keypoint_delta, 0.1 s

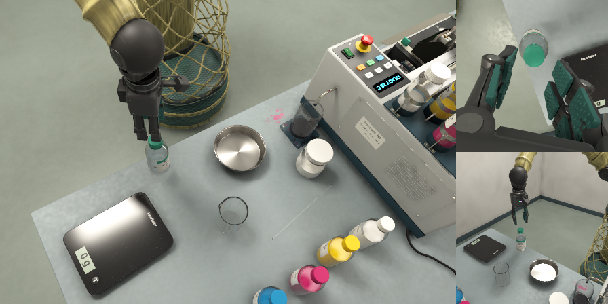R -97 633 403, 1 100 0, -2 0 -100, 46. Camera 848, 11 87 47, 99 -12 0

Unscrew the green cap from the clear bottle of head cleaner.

R501503499500499474498499526
